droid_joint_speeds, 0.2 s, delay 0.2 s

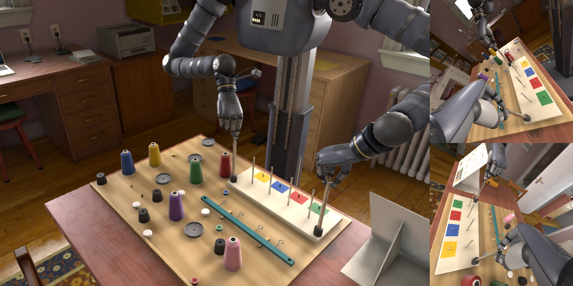R joints 24 27 -72 127 14 -74 31, 314 31 220, 0 1 -100, 65 76 0, 0, tips 14 36 125, 16 57 126, 7 45 63, -10 42 56, -22 42 51. L joints -12 72 -11 103 106 -63 -83, 351 366 219, 0 0 -100, -10 99 0, 0, tips 15 -35 124, 16 -56 126, 7 -45 62, -10 -42 56, -22 -42 51. Torso joints 874. Base. Camera 1048 582 746, -65 -56 -52, -65 76 -1

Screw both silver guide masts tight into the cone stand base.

[-0.42, -0.63, 0.05, -0.26, -1.18, -0.97, 1.01, 1.00, 0.000, 0.000, 0.000, 0.000, 0.000, 0.000, 0.000, 0.000, 0.000, 0.000, 0.000, 0.000, 0.000, 0.000, 0.000, 0.86, -0.39, -0.58, -0.26, -0.45, -1.18, -1.10, 1.00, 0.000, 0.000, 0.000, 0.000, 0.000, 0.000, 0.000, 0.000, 0.000, 0.000, 0.000, 0.000, 0.000, 0.000, 0.000, -0.001, 0.000, 0.000, 0.00]
